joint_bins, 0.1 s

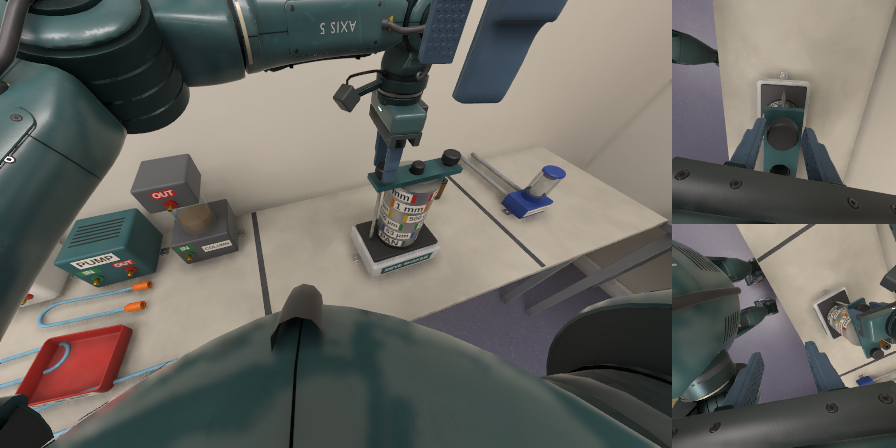R joints 162 30 -104 106 154 -99 167, 241 -91 520, 1 0 -100, 100 -8 1, 50. L joints 110 -14 -98 59 -66 90 164, 443 -140 299, -1 1 -100, 100 5 0, 43. Torso joints 428. Base. Head -7 50. Camera 106 -9 551, 64 -8 -76, -12 -99 0

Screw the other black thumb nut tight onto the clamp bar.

128 128 128 128 128 128 128 115 128 128 128 128 128 128 129 83 128 128 128 128 128 128
